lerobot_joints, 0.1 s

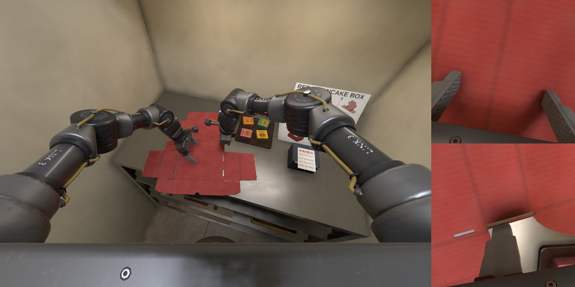R joints 76 0 -109 56 -57 -7 59, 613 -36 922, 18 9 -98, 98 -5 17, 0. L joints 68 14 -104 51 -47 15 37, 590 109 868, -2 -42 -91, -100 5 0, 96. Torso joints 907. Base. Head 0 54. Camera 118 -1 1593, 58 0 -81, 0 -100 0
{"right_j1.pos": 76.3, "right_j2.pos": 0.2, "right_j3.pos": -108.7, "right_j4.pos": 56.0, "right_j5.pos": -57.1, "right_j6.pos": -6.8, "right_j7.pos": 59.4, "right_grip.pos": 0, "left_j1.pos": 67.7, "left_j2.pos": 14.2, "left_j3.pos": -103.8, "left_j4.pos": 51.2, "left_j5.pos": -47.2, "left_j6.pos": 14.9, "left_j7.pos": 36.9, "left_grip.pos": 88, "t1.pos": 906.7, "forward.pos": 0.0, "left.pos": 0.0, "turn_left.pos": 0.0, "pan.pos": 0.0, "tilt.pos": 54.5}

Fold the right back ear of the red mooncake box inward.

{"right_j1.pos": 72.4, "right_j2.pos": 1.4, "right_j3.pos": -106.9, "right_j4.pos": 53.4, "right_j5.pos": -48.2, "right_j6.pos": -3.8, "right_j7.pos": 54.6, "right_grip.pos": 0, "left_j1.pos": 66.8, "left_j2.pos": 12.2, "left_j3.pos": -105.3, "left_j4.pos": 46.8, "left_j5.pos": -47.7, "left_j6.pos": 17.3, "left_j7.pos": 35.9, "left_grip.pos": 88, "t1.pos": 905.7, "forward.pos": 0.0, "left.pos": 0.0, "turn_left.pos": 0.0, "pan.pos": 0.1, "tilt.pos": 54.4}
